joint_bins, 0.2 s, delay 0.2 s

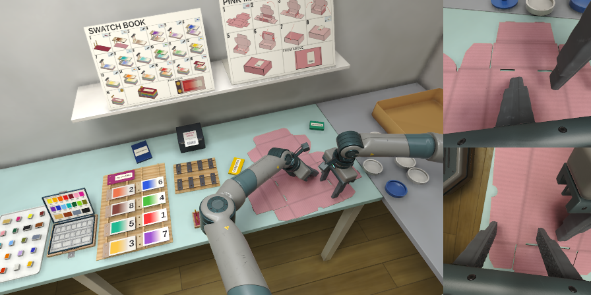R joints 88 39 -90 108 -94 88 -24, 595 -185 831, 5 1 -100, 100 4 5, 70. L joints 83 9 -97 71 -67 41 -30, 691 -183 800, 4 -70 -71, -98 -16 11, 0. Torso joints 590. Base. Camera 117 321 1763, 65 -14 -75, -28 -96 -7

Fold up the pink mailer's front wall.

120 125 126 120 127 125 123 140 131 129 128 130 128 128 132 1 128 128 128 128
